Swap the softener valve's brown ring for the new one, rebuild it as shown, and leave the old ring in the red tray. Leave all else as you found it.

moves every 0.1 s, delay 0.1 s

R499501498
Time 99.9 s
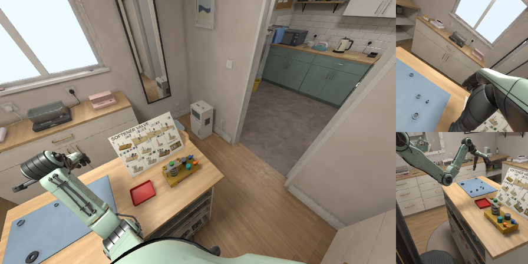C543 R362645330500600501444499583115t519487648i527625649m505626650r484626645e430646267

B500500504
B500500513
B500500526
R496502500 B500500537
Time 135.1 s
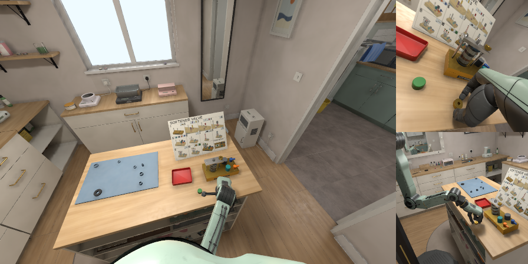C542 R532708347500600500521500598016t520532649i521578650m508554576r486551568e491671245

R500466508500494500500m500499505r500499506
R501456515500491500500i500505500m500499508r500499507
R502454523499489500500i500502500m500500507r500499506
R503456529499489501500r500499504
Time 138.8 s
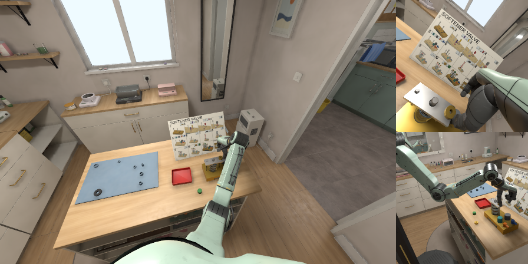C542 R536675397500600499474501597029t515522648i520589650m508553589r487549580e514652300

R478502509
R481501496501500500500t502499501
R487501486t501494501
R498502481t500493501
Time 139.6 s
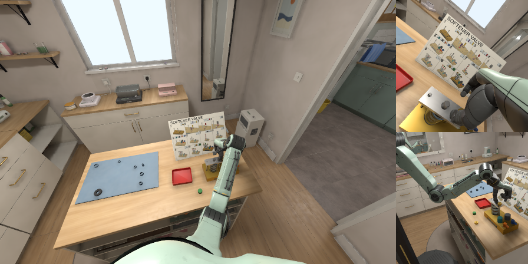C542 R533675391500600500474500597028t526524649i520589650m508553589r487549580e512655295

R514502521t491499499
R502502525t495504499
R490501523t499505500
R482500514t502505500
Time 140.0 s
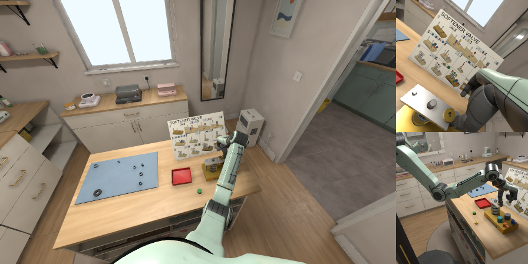C542 R536675398500600500474500597033t514519648i520589650m508553589r487549580e514651300

R479501502t504504500
R483502490t507502500
R490503482t508499501
R501503479t507494501
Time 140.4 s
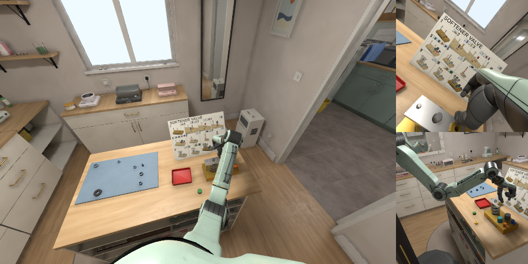C542 R529674397500600501474500597021t516531647i520589650m508553589r487549580e511652300

R512503480t504490502
R520503490t499488502
R522503502t495490501
R517502516t492495500
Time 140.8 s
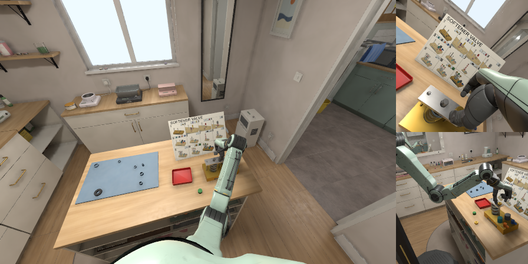C541 R534675392500600500474500597031t526521649i520589650m508553589r487549580e512655296

R508502524t492500499
R495501525t495505499
R485501520t498509500
R480501509t503510500
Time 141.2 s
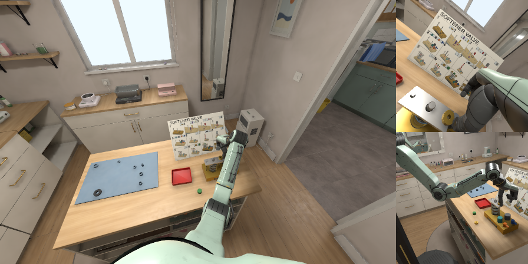C542 R535675399500600500474500597036t513515648i520589650m508553589r487549580e514651301

R479502497t506509500
R484502486t510505500
R494503478t510499501
R507503479t506494501
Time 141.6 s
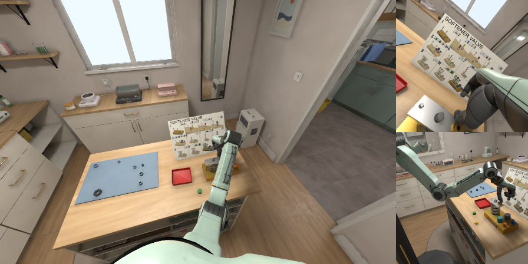C542 R529674396500600501474500597020t519532647i520589650m508553589r487549580e511653299

R517503485t502491502
R521503497t497490501
R521503509t494492501
R513502520t491497500
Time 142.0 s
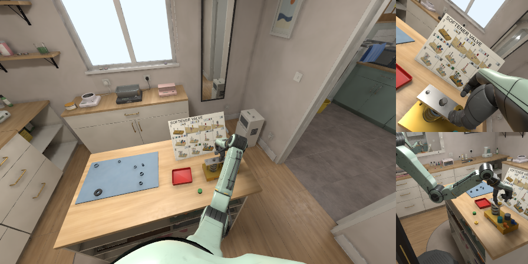C541 R534675392500600500474500597032t528520649i520589650m508553589r487549580e512655296

R503502526t491504500
R491501524t494509499
R482501517t499512499
R478501503t504511499
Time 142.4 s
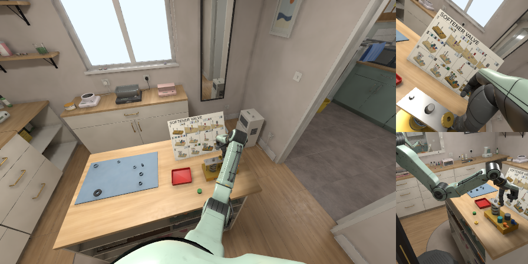C542 R534675400500600500474500597034t513518649i520589650m508553589r487549580e514650301

R481501490t507507500
R490502481t506501501
R502503479t505497501
R513503483t503492501
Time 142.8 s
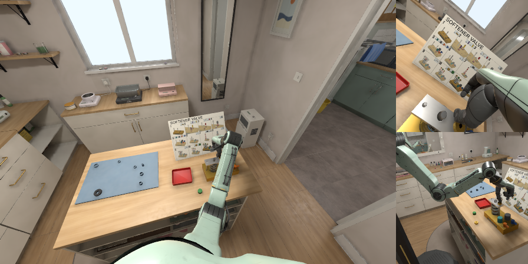C542 R529674395500600501474499597018t520534647i520589650m508553589r487549580e511653299

R519503489t499489502
R515504496t494489501
Rt491492501
Rt492497500
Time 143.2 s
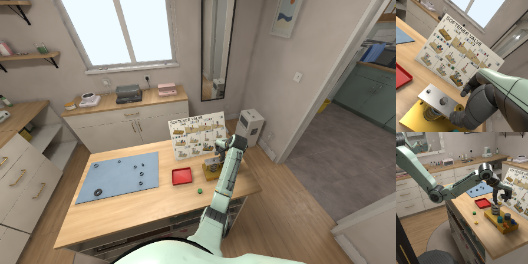C542 R534674391500600500475500597030t523522649i520589650m508553589r487549580e512655295

R500501502
Rt497501499
Rt500503500
Rt502504500
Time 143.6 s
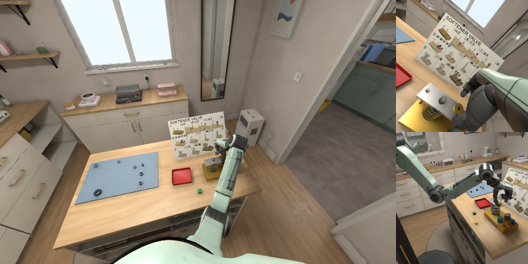C542 R534674391500600500474500597032t517520649i520589650m508553589r487549580e513655295

hold
R501502503t503503500
R506502509
R510502516t502504499
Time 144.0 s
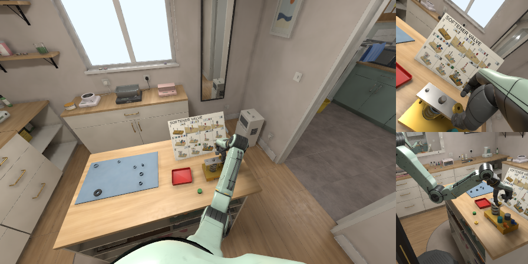C542 R535674391500600500474500597031t520521649i520589650m508553589r487549580e513655296

R505502522t500506499
R497501525t500509499
R487501521t502511499
R479501512t505510499
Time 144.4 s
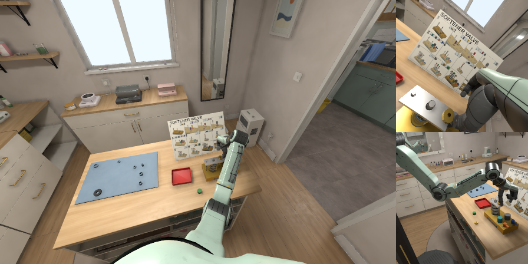C542 R535674399500600500474500597030t516521649i520589650m508553589r487549580e514651301

R479501499
R484502489t503501500
R494502483t500497501
R504502481t499496501
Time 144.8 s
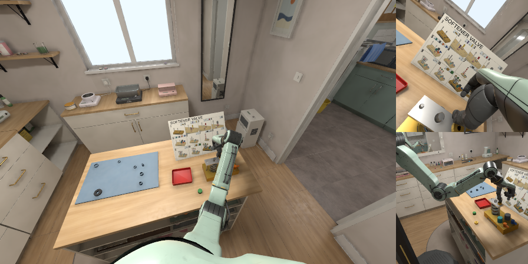C542 R529674397500600500474500597022t521529648i520589650m508553589r487549580e511653300

R513503485t497493501
R518503491t495491501
R515502497t492492501
Rt492496500
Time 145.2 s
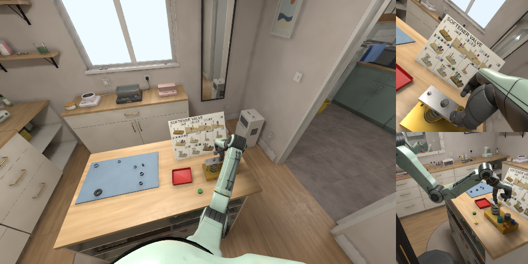C542 R533674391500600501475500597029t523522649i520589650m508553589r487549580e512655295

Rt495499500
hold
Rt502503500
hold
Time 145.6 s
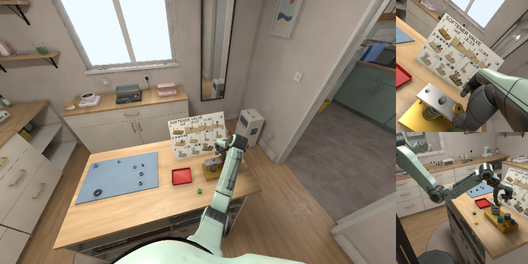C542 R534674390500600500474500597032t516520649i520589650m508553589r487549580e513655295

Rt504504500
Rt503504499
R500502503
R503502506t502504499
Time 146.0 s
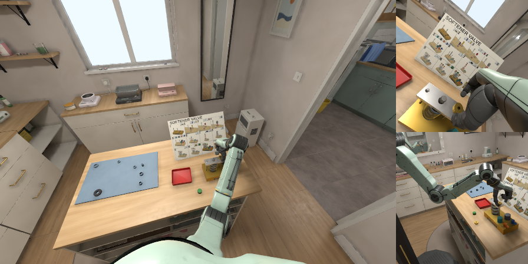C542 R534674390500600500474500597030t519522649i520589650m508553589r487549580e512655295

R507502509t502505499
R507501513
R505501516t500507499
R501501517t500509500
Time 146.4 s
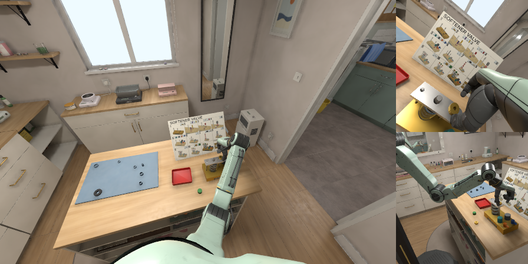C541 R537674394500600500474500597033t520518649i520589650m508553589r487549580e514653298

R496502516t501511500
R492501515
R489501512t505508499
R487502508
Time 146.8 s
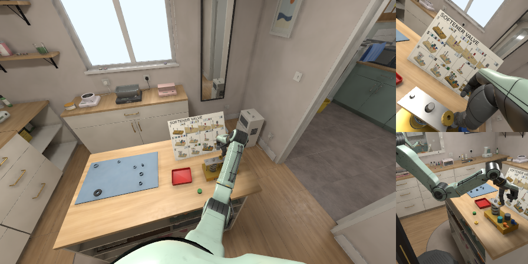C542 R535674399500600500474500597024t517528648i520589650m508553589r487549580e514651301

R488502504t504500500
R490501499t501496501
R490501496t499494501
R492503493t498495501
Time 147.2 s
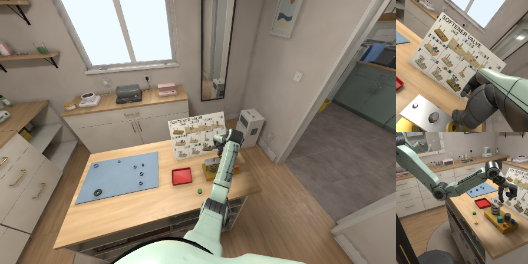C542 R530674399500600500474500597023t521529648i520589650m508553589r487549580e512651302

R495503490t498494500
R500503488t499493501
R504503488t498491501
R508502489t497489501
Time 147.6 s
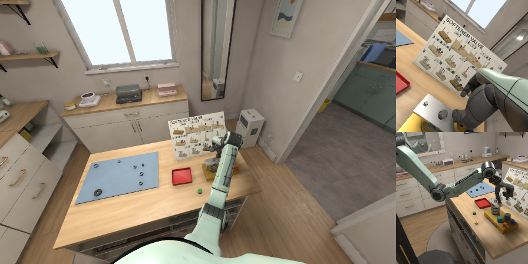C542 R529674395500600501474500597022t523529648i520589650m508553589r487549580e511654298

R511502491t495490500
R513502496t494492500
R514502500t494497500
R512502505t496500500
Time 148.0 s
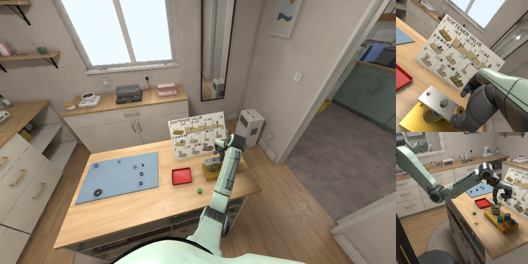C542 R533674391500600500474500597034t519518649i520589650m508553589r487549580e512655296

R509502508t500504500
R507502511t502505500
R505501513t503505500
R501501514t503506500
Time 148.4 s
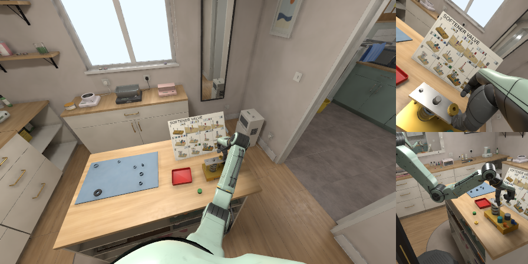C542 R537674394500600500474500597033t517518649i520589650m508553589r487549580e514653298

R498502514t503507499
R503501509t504508499
R508501500
R504501487t503505500
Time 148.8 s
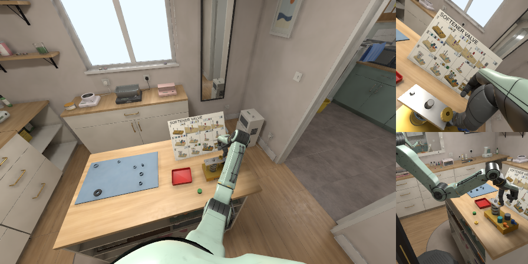C542 R538674397500600500474500597027t520525648i520589650m508553589r487549580e515651301

R497501478t500499500
R490502478t499497501
R488502485499503500500
R492502493499517500500t499498500
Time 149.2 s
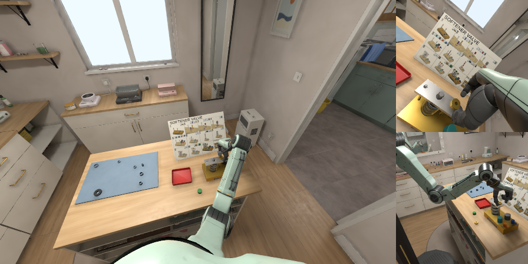C542 R537674389500600501475499597027t520525649i520589650m508553589r487549580e514655295

R497502500499532501500
R499503501499538501500
R500502501500540500500
R500502502500540499500
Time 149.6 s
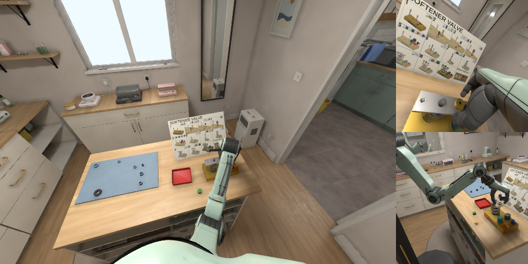C542 R535674387499600500522500598028t519523649i520589650m508553589r487549580e507659290

R500502502499540499500
R500502502499540499500
R500502503499537499500
R500502502500523499500
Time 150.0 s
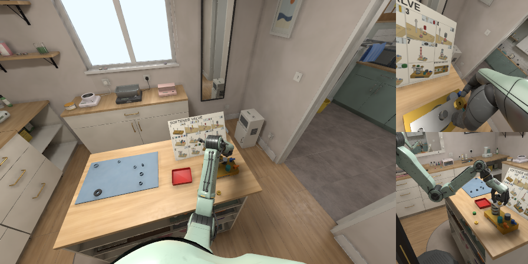C542 R535674387499600500573500568028t519523649i520589650m508553589r487549580e500659292

R500501502500508499500
hold
hold
Rt500502500i500498500
